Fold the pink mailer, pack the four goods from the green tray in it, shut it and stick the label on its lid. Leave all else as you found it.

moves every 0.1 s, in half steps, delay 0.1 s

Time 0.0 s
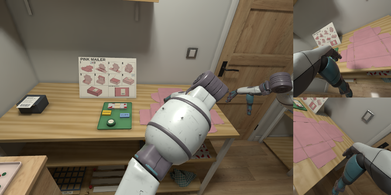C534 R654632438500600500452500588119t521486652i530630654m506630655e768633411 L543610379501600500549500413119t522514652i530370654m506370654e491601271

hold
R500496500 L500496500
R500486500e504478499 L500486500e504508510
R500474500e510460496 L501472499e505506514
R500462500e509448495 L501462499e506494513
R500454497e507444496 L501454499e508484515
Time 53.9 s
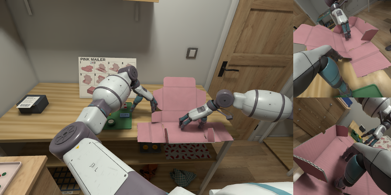C534 R579656411499598517400500493087t521505653i529614655m506611654e702587353 L505641424490599494402489481119t521512652i529374655m506372654e450598322

Rt500510500i501493500m500497500 L578492468495496494500i501497499e498506494
Rt500497500i502499500m500502500 L586508491495496494500i501496499
Rt500493500 L587524514495498494500
Rt500491500 L577546536496498493500i500500501
Rt500496500i503500501 L560558546496498493500m500497500
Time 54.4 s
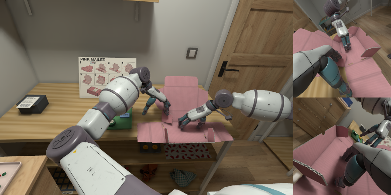C534 R578656411499598518400500493084t521507654i528611654m506611655e701587354 L526641419495599491403493479119t521512652i530370653m506373655e456603326

Rt500499500 L532544533497498497500m500497500
Rt500501500i503498501 L506516513
L479482489501500501500
L461462471503502503500
Ri503497501 L442460471503504503500e451474469
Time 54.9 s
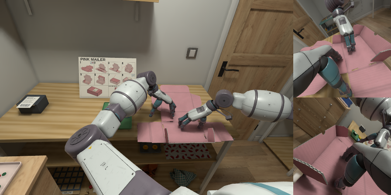C534 R579656411498598517400500493087t521504654i529612654m506611654e701587354 L530644422496599490403494478119t521512652i530372654m506370655e457603326

L430474479501504504500m500501500e454474469
L424486490501502504500e461478471
Ri503497502 L425494497500502503500
L450500501
Ri503496502
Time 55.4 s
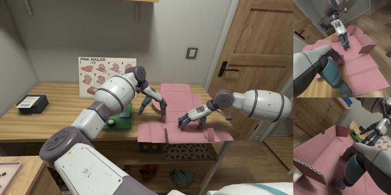C534 R578656411499598518400500493086t521505654i530611655m506611654e701587354 L512637417493599493402491480119t521512652i530372654m506371655e447598319

Ri503497501
hold
hold
hold
L498506507
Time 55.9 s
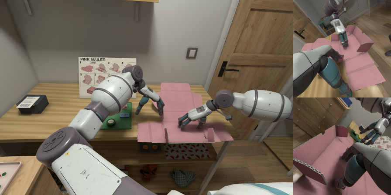C534 R578656411498598518400500493086t521505654i530611655m506611654e701587354 L512638416493599492402491480119t521512652i530372654m506371655e448598319

L498506510
L498506510
Ri503496500 L498506507
hold
hold
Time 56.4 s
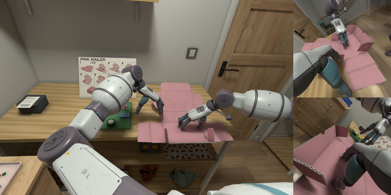C534 R578656411498598518400500494086t521505654i530611654m506611654e701587354 L511638417493599492402491480119t521512652i530372654m506371655e448598320

L494506484505498485500t500494501i500502500m500501500
L489506464510496469500t500491501i500505500m500505500
L482508452512494462500t500489501i500507500m500508500
Ri503495502 L484506452512494462500t500489500i500506499m500510500
L486508454512492462500t500489500m500511500
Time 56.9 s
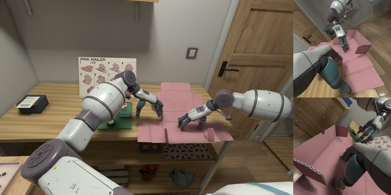C534 R578656411499598518400500494086t521505654i530611654m506611654e701587354 L510638409513599500403512477102t522502653i530381656m506377655e439604303

L487510455511494461500t500489500i500505499m500511500
L486510454511494461500t500494500i500507500m500511500e469520410
L486510454511494461500t500495500i500510500m500510500
Ri502495501 L486510454511494461500t500497500i500510500m500505500
Ri502495501 L489512454511494461500t500497500i500504500m500504500
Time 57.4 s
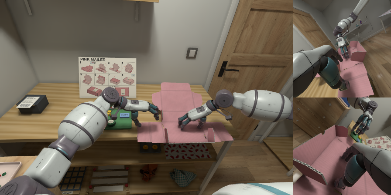C534 R578656411498598518400499494086t521505654i530611655m506611654e701587354 L509638397544589513415546476076t522490653i530392655m506394655e432610279

L489512454511494461500t500501500i500499500m500501500
L489512454511494461500t500496500i500502500m500503500
L490512455512494462500t499500500i500501500m500501500
Ri503495501 L490514455512494462500t500498500m500501500e530566425
L490518455511494461500t500501500i500501500e557594426
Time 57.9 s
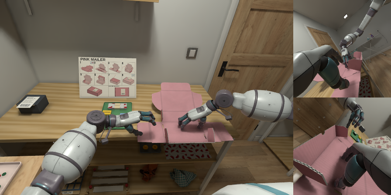C534 R578656411498598518400499494086t521505654i530611655m506611654e701587354 L507639384570567526436574479070t521487653i530396655m506397655e435622258

L491528457511494461500e584614429
L489558464511492467500e589604440
L490586477509492474500e583586458
L494588505505494482500e583578494
L498572537502496490500e570560531
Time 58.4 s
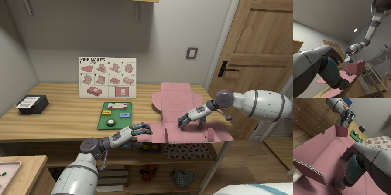C534 R578656411498598518400500494086t521505654i530611655m506611654e701587354 L505650375583541537462591484070t521487653i530397655m506397655e456647246

L502536562
L504500571
Ri502495500 L503460551
L506430524e478482514
L519418510499502501500e473478505
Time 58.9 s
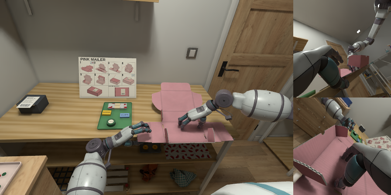C534 R578656411498598517400500493086t521505654i530611654m506611654e701587354 L506651387584539538465592484070t521488653i530397655m506397655e460649258

L538422509500506500500e481484514
L554432513500508500500t500499500e491490524
Ri503495502 L566444514499508501500t500498500e497492527
L577454515498508504500e501494531
L581466513498508504500t500497500e502496536
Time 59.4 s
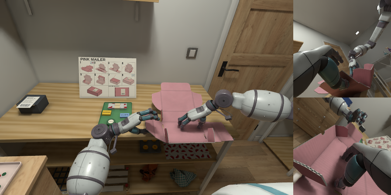C534 R578656411499598518400500494086t521505654i530611654m506611654e701587354 L519632389585541532462591486071t521489653i530397655m506397655e456646264

L587478514497510505500t501497500
R504536499t500498500i503498501m500503500 L576490513498512507500
R501510499t500495500i503501501m500505500 L511494512498516510500
R496476498i503502501 L440500505496518514500e463456530
R495444497499498496500i503501501m500503500 L412508482498514510500e454456496
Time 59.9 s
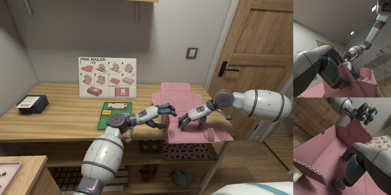C534 R579655411501599517400502494091t521502654i531613655m506614655e701585355 L532627391585548521453587489069t522487653i530397655m506397655e454641274

R500420494498498507500i499503500 L421520450498506504500
R512422489493500514500i497503499e531478486 L442532423499500499500t500501500
R517424493493500519500i497503499m500498500e534484481 L463532416500496497500
R523440501491502526500t500504500i499498499m500495500 L490532429502494496500
R521456508490506531500t500508500i500494500m500491500 L512524447504490496500
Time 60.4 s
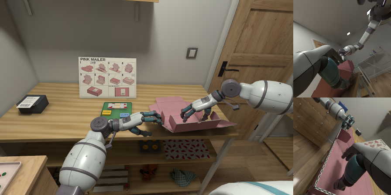C534 R580635409490599514401491493096t521500654i530616655m506615655e708581351 L516633376584550519451587489069t522487653i530397655m506397655e447638255

R520474514483512529500t500510500i500491500m500490500 L525520456506488498500
R519486515477516526500t500510500i500490500m500489500 L528516456506488498500e514514434
R515494516473518524500t500510500i500489500m500489500 L531516459506488498500e518514439
R512498516473518521500t500509500i500489500m500489500 L535516464504490496500e523518445
R512502516472520520500t500509500i500489500m500489500 L540516476504492496500e526520461
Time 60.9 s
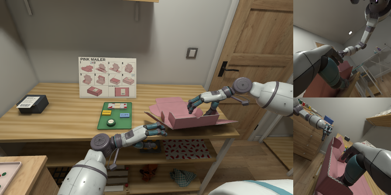C534 R583629412467594499406467510066t521514654i530602655m506599655e713588345 L523637365583547531454588489069t522487653i530397655m506397655e452643239

R512504516471520518500t500509500i500489500m500489500 L545514484503494497500e526522475
R513502518472520520500t500509500i500493500m500495500 L549512492503496497500e523520487
R510504515473520518500t500509500i500494500m500496500 L548510497
R510502515472520517500t500502499 L549508504501498499500
R509504513472518517500t501510498i500490498m500494499 L549508504
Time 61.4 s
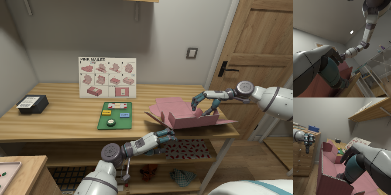C534 R586629416451585483416459536040t521527654i530588655m506588655e715593341 L536639362582544536456589489069t522487653i530397655m506397655e458648236

R510506515472520517500t500501500i500499500m500499500 L549506507501498499500
R510504515471520518500t500505499i500497499m500498499e508518485 L549506507e519516510
R511502512472520520500t500498501i500504501m500502501e508516485 L549506507501498499500e518514511
R511504512473520518500m500502500 L548508506e518516511
R511506512472520517500 L548508506e521518511
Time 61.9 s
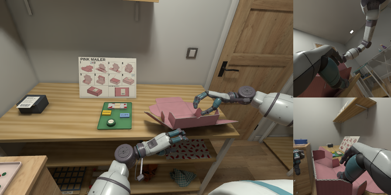C534 R588628419434570472432459561033t522531653i530585654m506585654e717598337 L549641365582543538457590490069t522487653i530397655m506397655e464653239

R509506513472520517500t500499500 L549506507500498500500e522516510
R509502513472520517500 L549506507501498499500e523516511
R509504510471520518500 L548508506e523516511
R509504510471518518500 L549508504500498497500e523516511
R509504510473518518500e502536475 L551504506e525516513
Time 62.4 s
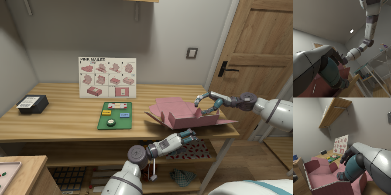C534 R590628422419550470450469581036t521530653i530586655m506587654e719603333 L562643367582542539458590490069t522487653i530397655m506397655e470657243

R509504510472520517500e500542473 L549506507
R508506509472520517500e500540470 L549506507
R508502512473520518500e503528476 L549506507501498499500
R508504509472520517500e503526476 L548508506
R508504509471520518500e503526476 L548508506501498499500
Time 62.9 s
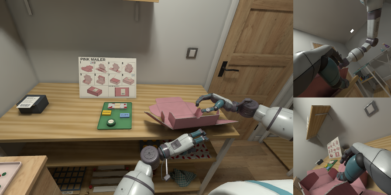C534 R592628426408529475470486594037t521530653i530586655m506587654e719611326 L575645369582541540460591490069t522487653i530397655m506397655e477661247

R508502509471520518500e506516479 L549504507
R508506509472520517500e508510482 L549506507
R508510509472520517500e504514480 L548506506501498499500
R507526507476518516500 L548508506
R505536506479514513500 L546506507
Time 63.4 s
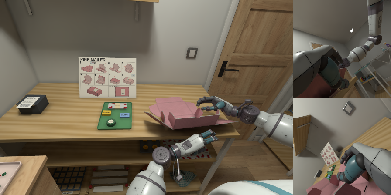C534 R594629429401509487488508599037t521530653i530586655m506587654e720616321 L588646371582540541461591490069t522487653i530397655m506397655e485665251

R503530503488508508500 L530504503
R501510501496504504500
hold
hold
hold
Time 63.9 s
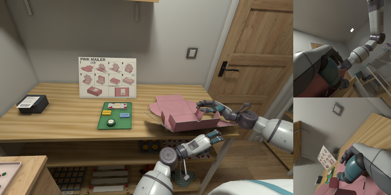C534 R594633429400503492493515599037t521530653i530586655m506587654e719619319 L593647371582540542461591490069t522487653i530397655m506397655e487666252

hold
L500500500
L500498497
L502498496
L501498499
hold
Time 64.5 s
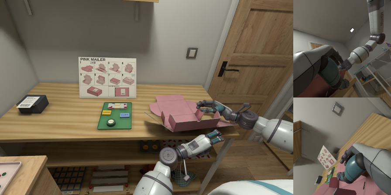C534 R594634429400503492493515599037t521530653i530586655m506587654e720619319 L593647371582540542461591490069t522487653i530397655m506397655e487666252

hold
R498474504 L487462501496496511500e445476525
R497448508 L476422503491494524500e396446555
R498450510 L469400504490494528500
R498480504 L470406505491496526500
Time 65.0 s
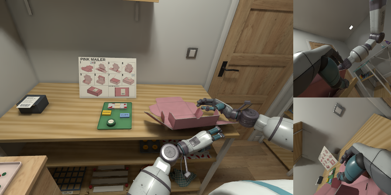C534 R594626431400503492493515599037t521530653i530586655m506587654e722613322 L590637372576550542451586485069t522487653i530397655m506397655e469655262

L472410511491498526500e411414589
L475410523490502531500e453432595
L475412532487504533500
L475416538485506535500
L476426542485508535500e500436618
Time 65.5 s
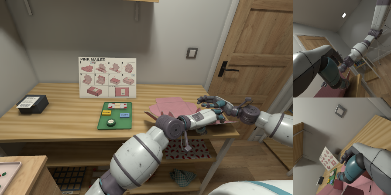C534 R594625431400503492493515599037t521530653i530586655m506587654e722613322 L582614377559573535430567478069t522487653i530397655m506397655e454635289

L476440548487508533500e512438613
L475456554485508535500e512432607
L475478562486508536500
L474496571486508536500
R500502500 L474512574486508536500
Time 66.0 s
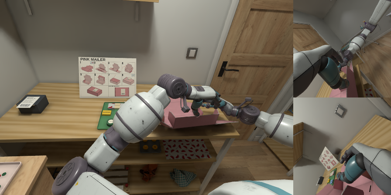C534 R594625431400503492493515599037t521530653i530586655m506587654e722613322 L574603390534592521411539477069t522487653i530397655m506397655e457617317

L476520572488506535500
L478540565489506533500
L481562554491506532500
L487588533494504527500
L493602517497502521500
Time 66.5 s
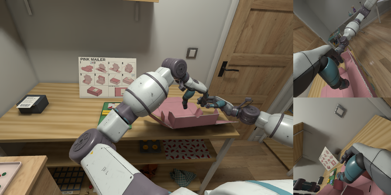C534 R594626431400503492493515599037t521530653i530586655m506587654e722613322 L567615406506599508402508480069t522487653i530397655m506397655e465609330

L497612505499500517500
L498606504499500514500
L500590503499500508500
L500570500500500506500
L499556499
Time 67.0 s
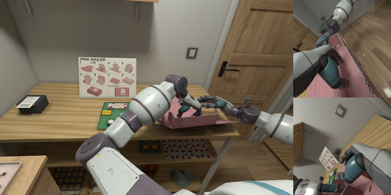C534 R594626431400503492493515599037t521530653i530586655m506587654e722613322 L566642408494600506402495481069t522487653i530397655m506397655e467616327

L500550497
L502546496
L502546496
L500546497e497512487
L500542497
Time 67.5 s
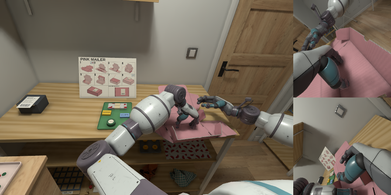C534 R594626431400503492493515599037t521530653i530586655m506587654e722613322 L566655407493600506402494481069t522487653i530397655m506397655e468621324

L497528497
L497528497i500498500
hold
Li502498501
Li502497501
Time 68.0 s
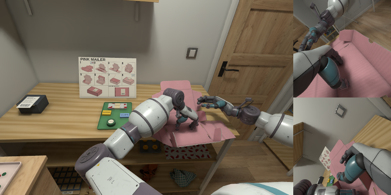C534 R594626430400503492493515599037t521530653i530586655m506587654e721613322 L566656407497600507402498480069t522487653i529398654m506397655e467621322

hold
R500500506
Li502496501
R500502506
L499524499i503496502
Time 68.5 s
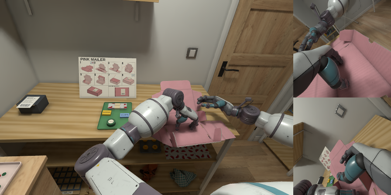C534 R594625431400503492493515599037t521530653i530586655m506587654e721613323 L566656407497600507402498480069t522487653i529398654m506397655e467622322

hold
R501500504 Li503495501
R504504502501500499500 L501524499500502506500
R509512498504500499500 L501520499500502503500
R510518494506502500500 L501518501500504503500
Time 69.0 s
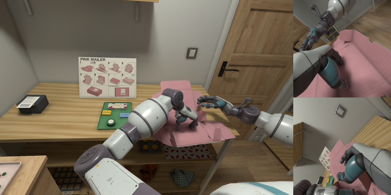C534 R594626430400504492493514599037t521530653i530586655m506587654e721614321 L566656407499600507402500480069t522487653i530398655m506397655e466622322

R512518492504502502500 L504516507498508504500i501494501
R512516492504502502500 L503516513498512507500
R512518492506500500500 L503516516498514507500i500493500
R513522494506500500500 L502516517500514506500
R513520494506502500500 L500516518500512506500i499493500
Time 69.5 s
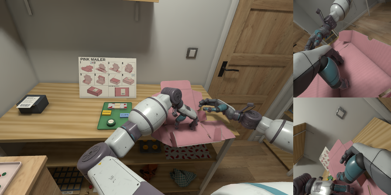C534 R598631428400504493494509599037t521530653i530586655m506587654e721621315 L566656410500600507400501491070t522487653i532396655m506397655e469621325

R509514495 L499516514501508507500i498495500
hold
R500504503 Li497498500
Li497499500
hold
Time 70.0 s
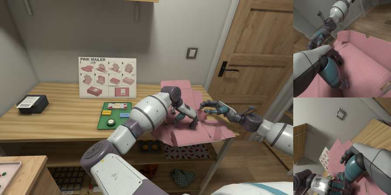C534 R599632427400504494494507600037t521530653i530586655m506587654e720623313 L566656411500600507400501495071t522487653i531394655m506397655e470620326

Li497500500
Li497501500
R500504503 L500514506i497501500
Li497502500
hold
R500504503 Li498503500
hold
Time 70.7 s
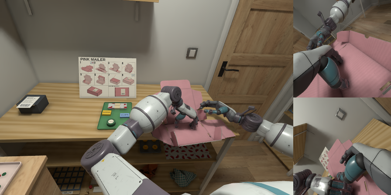C534 R599633427400504494494507600037t521530653i530586655m506587654e720624313 L567656411500600507400500495071t522487653i529395654m506397655e470620326

L497514505500498503500i498503500
L497514505497498500500i498504500
L495514507495500497500i499504500
R500502503 L497514508495506497500t499501500
L499516511497512497500i502500500
L502516511500516497500t497502500i502499500
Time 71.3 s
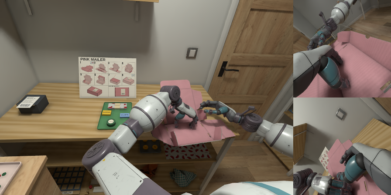C534 R599633427400504494494507600037t521530653i530586655m506587654e720624313 L566656412501600503400502498068t525486653i528399654m506397655e472620328

L502514511500516497500t494501500i502498500
L502514514500516497500t492501500
L502514514500514497500t491500500
L501514510500510497500t490500500
Lt491500500
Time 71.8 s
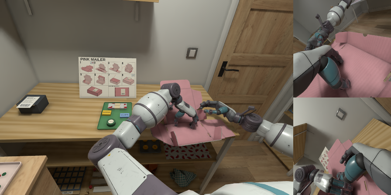C534 R599633427400504494494507600037t521530653i530586655m506587654e720624313 L567656414501600503400501510070t524488653i530397654m506397655e476618332

L500514503t491499500
hold
L500514503502502496500
L501512504506508500500t495499500
L501508504508516503500i499499501
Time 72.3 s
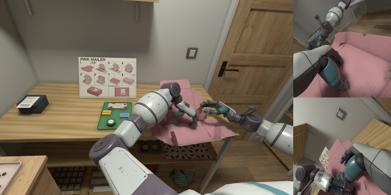C534 R599633427400504494494507600037t521530653i530586655m506587654e720624313 L567656414501600504401501511071t519488653i530397654m506397655e476618332

L503504503510518505500t501499500
L503504503511518506500t505500500
L503504503508516506500t506501500
L501506504504514504500t504497500i501503500m500501500
L502508506500514503500t502500500i501501499m500499500
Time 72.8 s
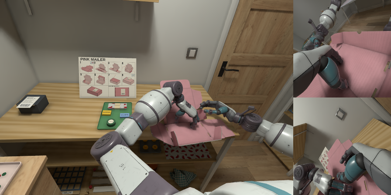C534 R599633427400504494494507600037t521530653i530586655m506587654e720624313 L567655416500599511403497526070t521488653i529396655m506397655e477617334

L502508506500514503500
L502506506500514503500m500499500
L501506504500514503500t499501500i501500500
L501506504501514501500t498501500
L502506506501512501500t497501500
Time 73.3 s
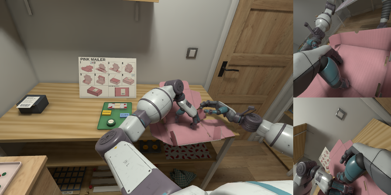C534 R599633427400504494494507600037t521530653i530586655m506587654e720624313 L568656417500599511407496537069t524487653i529397654m506397655e481615337

hold
L500506503499504501500t496501500
Li501499501
hold
L500506500501502501500t497501499
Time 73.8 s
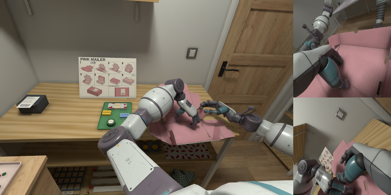C534 R599633427400504494494507600037t521530653i530586655m506587654e720624313 L568656417501599511409496541070t521487653i530398654m506397655e482615339

hold
R495504510500492500500
R489506521497482500500 Lt501500500
R486512520494480500500 Lt502500501
R491522508490484498500e488488529 Li500498500
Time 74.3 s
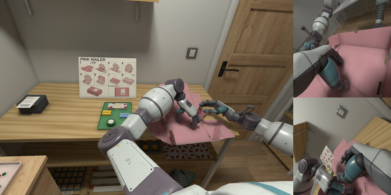C534 R597633429401504486486508599037t521530653i530586655m506587654e716624318 L568655417501599511409496542070t519488653i530397655m506397655e482614339

R496522498490492498500e500486516 L502480493t502500501
L504440483500498500500t502500500e483476505
L507414472500492494500i499500500
L508424461498484486500i500501500
L513454454496480477500i500501500
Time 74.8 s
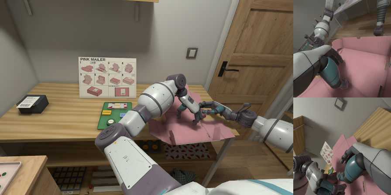C534 R597636429402503481481513597037t521530653i530586655m506587654e716622320 L569643413503599512408498538070t522487653i530396655m506397655e477612337

L514470456495476473500
L516480454496474471500
L517482453496474471500
L516482451496476471500
L516482451495474473500
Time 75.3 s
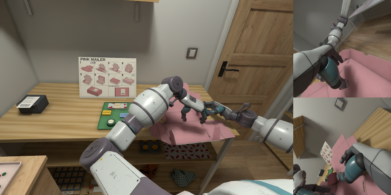C534 R596637429402504481481513597037t521530653i530586655m506587654e716622320 L575635401523597512404521517070t522487653i530396655m506397655e467622322

L517484453496474471500
L520484453496476471500
L523488450498478470500e475540429
L530494447499478469500
L537502446501480467500
